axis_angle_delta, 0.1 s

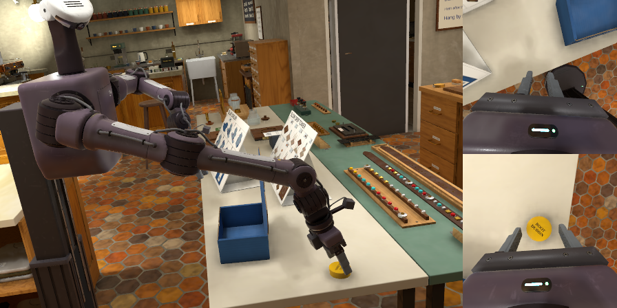R 718 -237 39, 34 7 -94, 21 -98 0, 78. L 362 242 161, 28 -13 -95, -42 -91 0, 30. Base. Camera 451 -1228 687, 2 95 -30, 99 -5 -11

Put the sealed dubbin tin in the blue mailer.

right position: 0.2 -0.1 -1.9; rotation: -0.37 0.93 0.05 0.1; gripper: 7.3
left position: 0.0 0.0 0.0
base: 0.0 0.0 0.0
